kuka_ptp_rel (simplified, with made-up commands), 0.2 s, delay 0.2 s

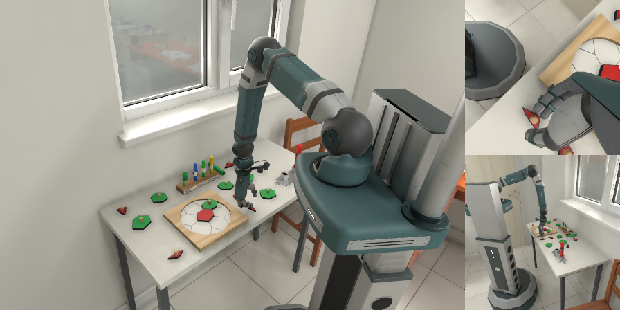R joints 64 65 109 11 -102, 190 -345 51, -50 -31 -81, 60 55 -58, 26, tips 15 26 125, 24 67 126, 6 67 126. Torso joints 791. Base. Camera 418 620 859, -13 -84 -52, -99 12 4

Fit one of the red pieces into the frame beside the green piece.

PTP_REL {A1 1.68, A2 -0.71, A3 3.71, A4 -10.51, A5 21.05}
GRIP(26.5)
